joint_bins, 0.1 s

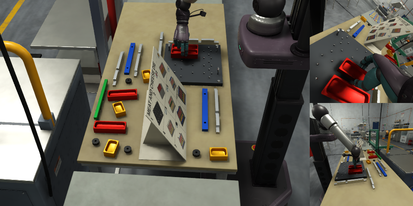R joints 71 82 34 76 -16 59 -133, 378 -268 918, 0 0 -100, 0 100 0, 40, tips 16 19 124, 24 74 126, 6 74 126, -10 43 56, -22 42 51. Torso joints 931. Base. Camera 356 1291 2058, 9 -71 -70, -100 -9 -3

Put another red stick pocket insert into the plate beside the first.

128 128 128 128 128 128 128 68 128 128 128 128 128 128 128 128 128 128 128 128 128 128 128 128 128 128 128
